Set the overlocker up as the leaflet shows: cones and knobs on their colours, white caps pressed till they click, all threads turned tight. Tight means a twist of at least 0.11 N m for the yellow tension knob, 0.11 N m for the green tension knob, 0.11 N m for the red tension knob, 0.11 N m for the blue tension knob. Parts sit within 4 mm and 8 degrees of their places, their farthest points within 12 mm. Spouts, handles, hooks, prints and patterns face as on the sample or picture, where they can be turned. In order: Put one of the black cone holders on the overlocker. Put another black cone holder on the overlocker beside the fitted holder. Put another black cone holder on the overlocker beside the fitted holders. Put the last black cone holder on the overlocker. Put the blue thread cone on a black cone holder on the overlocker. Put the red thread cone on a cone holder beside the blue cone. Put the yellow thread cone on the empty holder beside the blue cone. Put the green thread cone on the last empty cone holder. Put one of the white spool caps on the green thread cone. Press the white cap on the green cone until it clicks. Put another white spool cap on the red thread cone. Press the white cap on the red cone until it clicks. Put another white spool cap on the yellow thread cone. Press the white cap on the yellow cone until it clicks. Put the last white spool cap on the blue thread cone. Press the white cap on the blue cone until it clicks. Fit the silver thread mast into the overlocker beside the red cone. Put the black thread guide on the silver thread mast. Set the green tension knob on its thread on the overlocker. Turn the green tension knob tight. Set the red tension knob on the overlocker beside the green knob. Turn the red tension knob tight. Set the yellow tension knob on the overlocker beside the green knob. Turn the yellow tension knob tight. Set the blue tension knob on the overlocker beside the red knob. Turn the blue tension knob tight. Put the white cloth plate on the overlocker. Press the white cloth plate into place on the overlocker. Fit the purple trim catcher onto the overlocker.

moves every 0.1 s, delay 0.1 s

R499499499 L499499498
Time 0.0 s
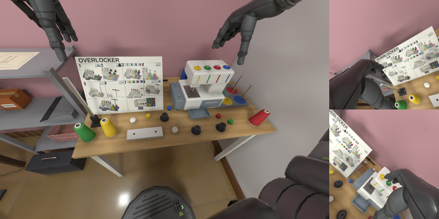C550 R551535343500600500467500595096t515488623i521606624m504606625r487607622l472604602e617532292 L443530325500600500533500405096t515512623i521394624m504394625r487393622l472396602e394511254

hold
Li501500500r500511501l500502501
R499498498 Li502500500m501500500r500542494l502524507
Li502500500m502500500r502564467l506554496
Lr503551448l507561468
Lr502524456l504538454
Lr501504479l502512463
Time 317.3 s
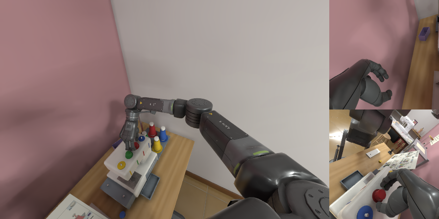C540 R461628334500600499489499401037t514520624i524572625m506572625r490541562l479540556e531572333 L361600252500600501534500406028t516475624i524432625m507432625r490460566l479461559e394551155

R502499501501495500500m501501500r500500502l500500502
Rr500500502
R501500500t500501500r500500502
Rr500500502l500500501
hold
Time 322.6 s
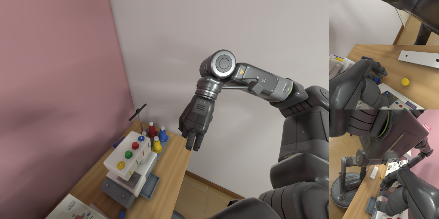C540 R524575304500600500449500414034t515522625i523571626m507571625r490540566l479539559e605551316 L437671243500600500410500457049t514485624i524421625m507421625r490460566l479461559e366571204

L510528490500507500500
L504517496
L501507499500501500500
L500501500
hold
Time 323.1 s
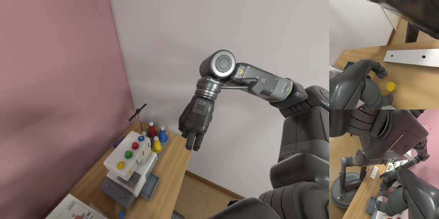C540 R524575304500600500449500414034t515522625i523571626m507571625r490540566l479539559e605551316 L442684238500600500406500467049t515485624i524421625m507421625r490460566l479461559e368582210

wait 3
R500499501 L499499500
hold
L499500501
hold
R500499501
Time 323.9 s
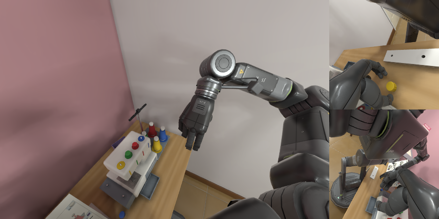C540 R524575304500600500449500414034t515522625i523571626m507571625r490540566l479539559e605551316 L442684238500600500406500467049t514485624i524421625m507421625r490460566l479461559e368581211

Lt500497500i500503500m500503500
L501504500t500495500i500505500m500505500
L501509500
L500513500t500496500i500505500m500505500
L500514500t500497500i500505500m500505500
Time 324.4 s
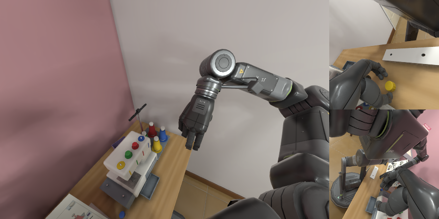C540 R524575304500600500449500414034t515522625i523571626m507571625r490540566l479539559e605551316 L442687238500600500406500467040t515481624i524426625m507426625r490460566l479461559e368583211

L500511500t500497500m500505500
L500507500t500497500i500504500m500505500
Lt500497500i500504500m500505500
Lt500497500i500504500m500505500
Lt500497500i500505500m500505500
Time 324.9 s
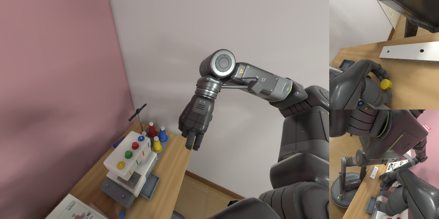C540 R524575304500600500449500414034t515522625i523571626m507571625r490540566l479539559e605551316 L442691238500600500406500467028t515476624i524433625m507433625r490460566l479461559e369587212

Lt500496500i500505500m500505500
Lt500496500i500505500m500505500
Lt501500500i500501500m500501500
Lt501494499i499502499m499502499r500500499
Lt501488497i499504498m499504497r500500497l500500498
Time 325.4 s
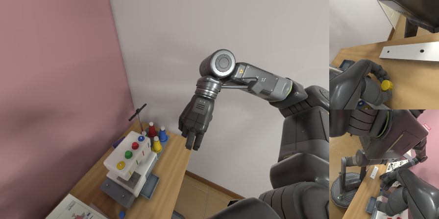C540 R524575304500600500449500414034t515522625i523571626m507571625r490540566l479539559e605551316 L442691238500600500406500467023t515476625i524437626m507438626r490460566l479461559e369586212

Lt501484496i499506498m499506497
L500498500t500486496r500500497l501500497
L500490500i499507499m500507498r500500497
L499481501t500487497i499507498r500500497l501499498
L495472507500498500500r500500497l500500498
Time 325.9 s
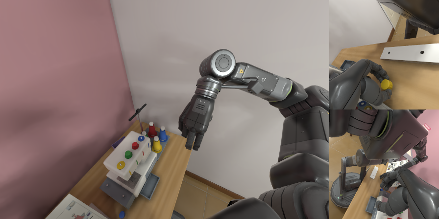C540 R524575304500600500449500414034t515522625i523571626m507571625r490540566l479539559e605551316 L442687238500600500406500467020t515473624i524437626m506438625r490460561l479461556e368583211

L491466513500495500500r500500497l500500498
L486461518500493500500
L482459523500491500500r500499497l500499498
L481459525500490500500
L482458524500490500500
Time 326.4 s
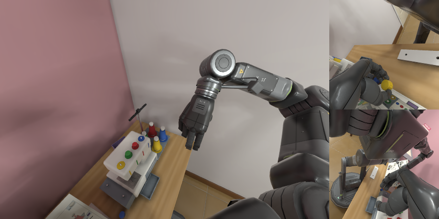C540 R524575304500600500449500414034t515522625i523571626m507571625r490540566l479539559e605551316 L435669247500600500410500456020t515473624i524438625m506438625r491459558l479460553e365570207

L483458525500490500500r499499499l500499499
L484458527499490500500
L485460530499489500500
L486462534500487500500r500499499l500499499
L490465537500485500500
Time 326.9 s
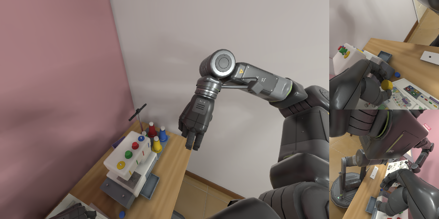C540 R524575304500600500449500414034t515522625i523571626m507571625r490540566l479539559e605551316 L425644264500600500423500436020t515473624i524438625m506438625r490458557l478458552e367559195

L496468539500484500500
L505474541500483500500
L513478542500482500500
L518480542500481500500
L521480542501481500500
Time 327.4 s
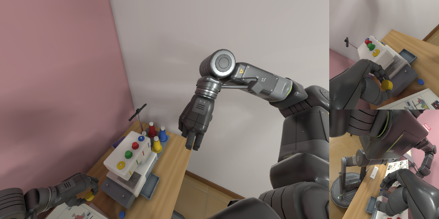C540 R524575304500600500449500414034t515522625i523571626m507571625r490540566l479539559e605551316 L428632284500600499444500417020t515473624i524438625m506438625r490458556l478458551e364560206

L525481540501482500500
L529480538500482500500
L531480535500484500500
L531482531501486500500
L525489523501489500500t499486496r500499500
